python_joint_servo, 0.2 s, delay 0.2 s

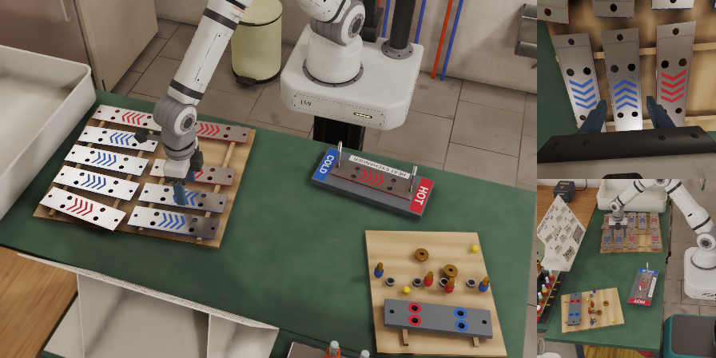R joints 22 38 98 0 44 60, 581 -209 54, 0 0 -100, -99 -13 0, 63. Torso joints 536. Base. Camera 1456 284 1156, -64 -22 -74, -32 95 0
arm.servo_j([0.384, 0.666, 1.709, 0.008, 0.767, 1.052])
arm.gripper.move(0.063)
torso.move(0.536)
base.move(0.000, 0.000, 0.000)

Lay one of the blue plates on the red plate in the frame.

arm.servo_j([0.382, 0.673, 1.709, 0.004, 0.756, 1.057])
